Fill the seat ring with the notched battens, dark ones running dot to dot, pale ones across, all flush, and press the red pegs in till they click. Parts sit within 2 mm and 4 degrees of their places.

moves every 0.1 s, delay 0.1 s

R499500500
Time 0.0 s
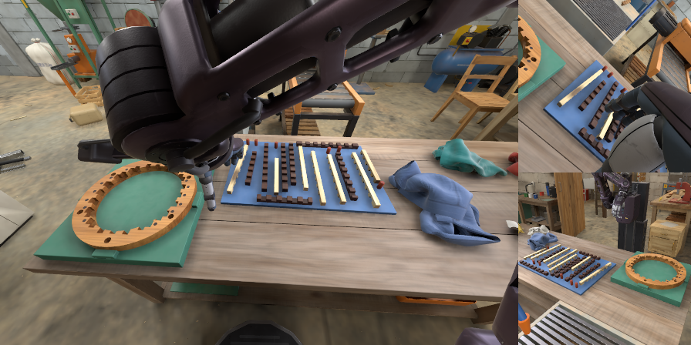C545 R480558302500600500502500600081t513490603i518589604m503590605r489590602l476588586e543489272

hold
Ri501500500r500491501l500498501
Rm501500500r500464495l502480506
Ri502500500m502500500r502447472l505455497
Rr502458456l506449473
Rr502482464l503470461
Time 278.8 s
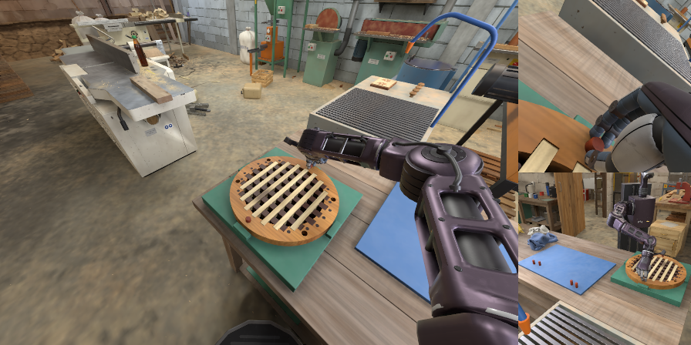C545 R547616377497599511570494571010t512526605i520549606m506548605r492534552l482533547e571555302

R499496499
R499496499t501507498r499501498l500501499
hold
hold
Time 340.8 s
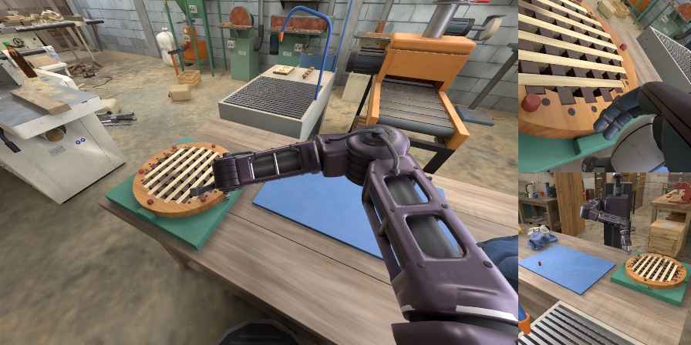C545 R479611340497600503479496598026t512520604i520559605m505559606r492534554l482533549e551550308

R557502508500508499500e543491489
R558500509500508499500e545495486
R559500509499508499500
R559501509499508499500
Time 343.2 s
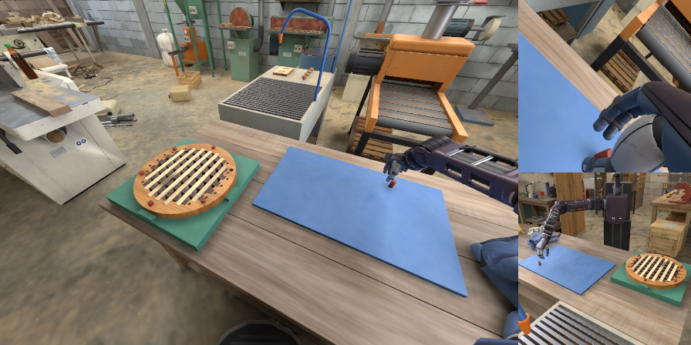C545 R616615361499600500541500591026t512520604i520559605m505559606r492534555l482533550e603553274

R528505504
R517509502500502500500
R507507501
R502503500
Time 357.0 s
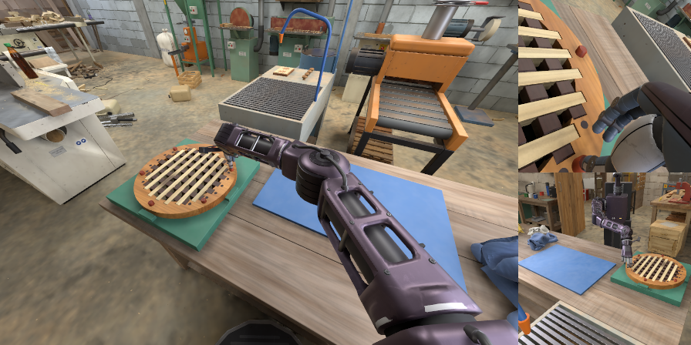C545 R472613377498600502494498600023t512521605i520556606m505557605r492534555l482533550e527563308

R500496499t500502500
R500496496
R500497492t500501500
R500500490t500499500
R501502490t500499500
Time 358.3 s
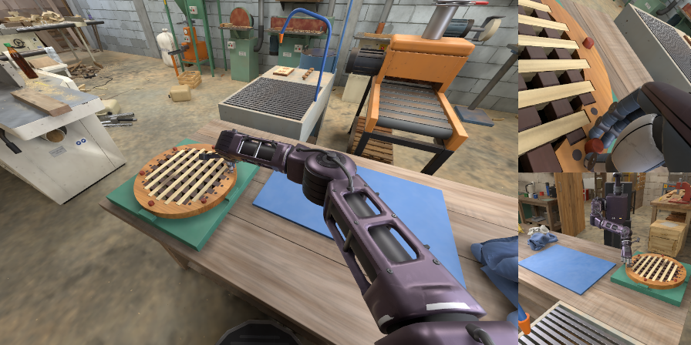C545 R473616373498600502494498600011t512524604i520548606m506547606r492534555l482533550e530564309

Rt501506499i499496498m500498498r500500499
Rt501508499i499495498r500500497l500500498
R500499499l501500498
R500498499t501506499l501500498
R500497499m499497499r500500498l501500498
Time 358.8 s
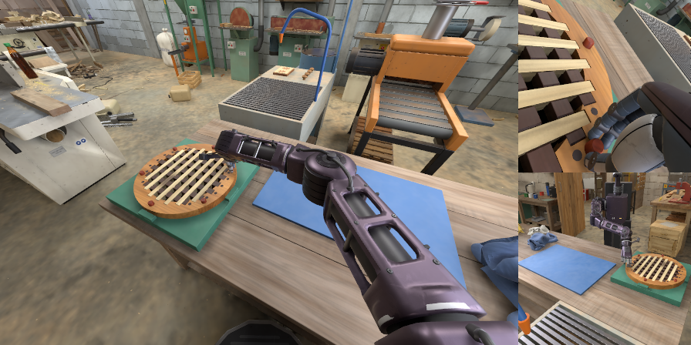C545 R473616373498600502494498600010t512525604i521547606m506547605r492534553l482533548e531564309

R499496499r500500498
hold
hold
Rm500498499r500501499l500501499
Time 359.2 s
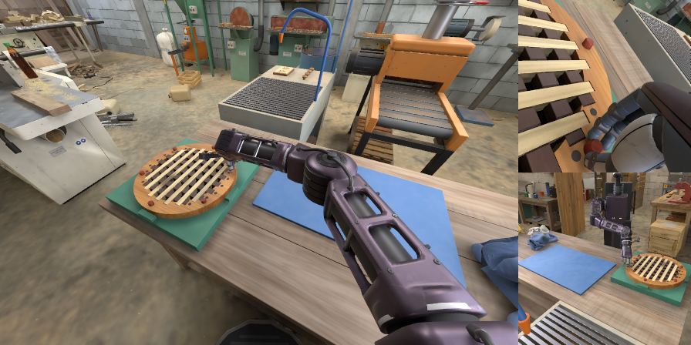C545 R473616372498600502494498600010t512525605i521547606m505547605r492534551l482533546e531564308

R500498499
hold
R500498499t500503499i499498499m500499499
Rt499500500i499500500m499500500r500499500
R500494499t500498500i500502500m500502500
R500488499t500496500i500504500m500505500
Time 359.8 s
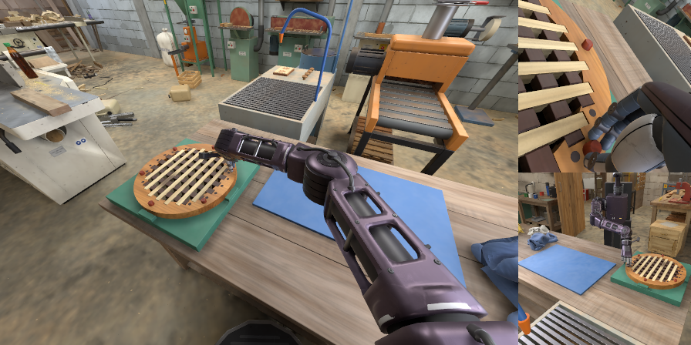C545 R473615373498600502494498600011t512524605i520548606m504547605r492534550l482534545e531564309

R504479498t500490500i500514499m500513500r500500501l500500501
R511472496t500480500i500523499m500523500r500500502l500499502e515481503
R522466493t500479500i500525499m500525500l500499503
R533464489t500487500r500500502
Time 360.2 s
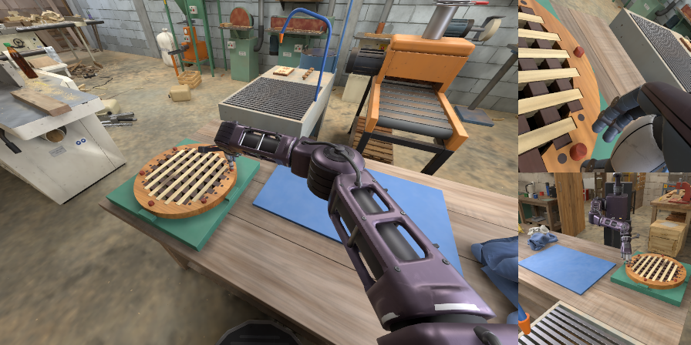C545 R476606372498600503494497600044t512510605i520566606m505565605r492534552l482533547e537557309

R540462487r500500502l500499502e546473497
R542463486m501503500l500500501e544467494
R539465487r500500502l500500501e540463490
R534471488e533470489
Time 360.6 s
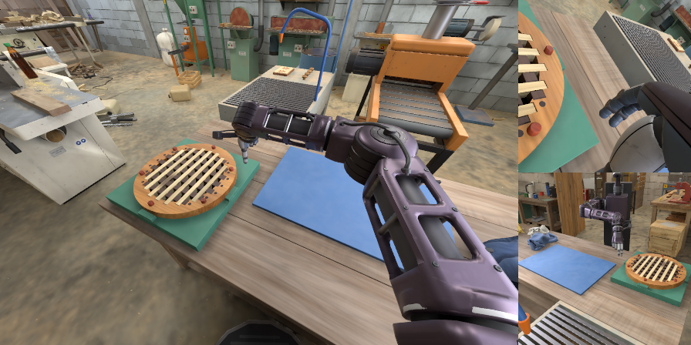C545 R491592367498600503494497600065t512501605i520578605m505578605r492534554l482533549e554545307

R527476491
R519482493
R512488495
hold
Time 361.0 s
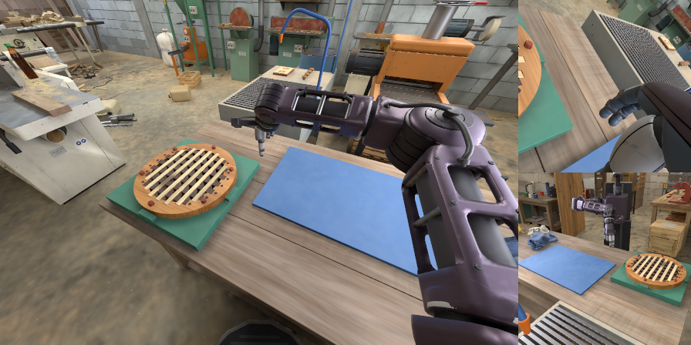C545 R501583364498600502494497600065t512501605i520578605m506578605r492534555l482533550e562540304

hold
hold
hold
hold
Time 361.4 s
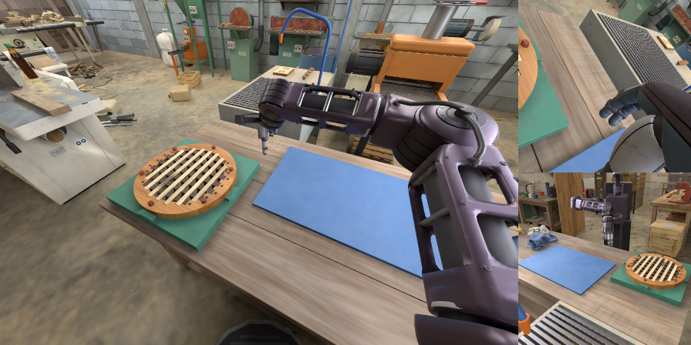C545 R502583364498600502494498600065t512501605i520578605m506578605r492534555l482533550e563539304

hold
hold
hold
R498499499
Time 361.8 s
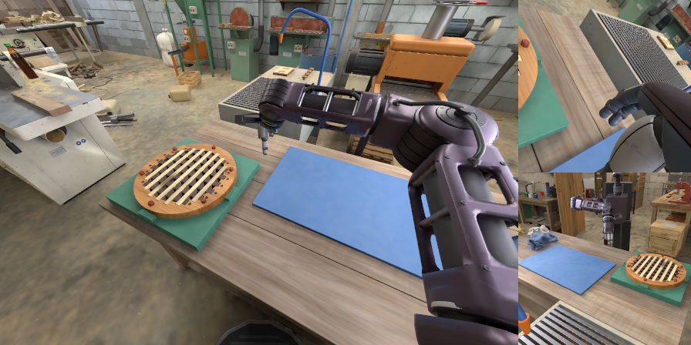C545 R502583364498600502494498600065t512501605i520578605m506578605r492534555l482533550e563539304

hold
hold
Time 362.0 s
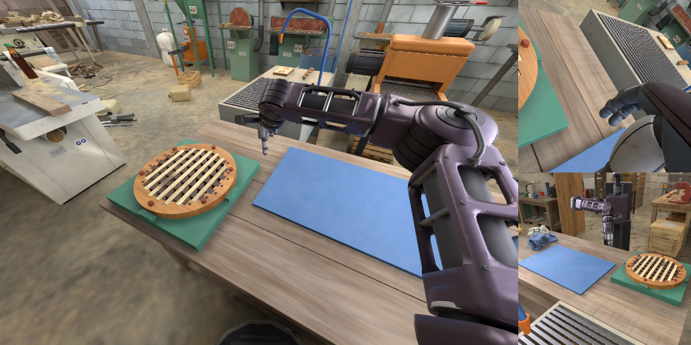C545 R501583364498600502494498600065t512501605i520578605m506578605r492534555l482533550e562539304

hold
hold
hold
hold
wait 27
done
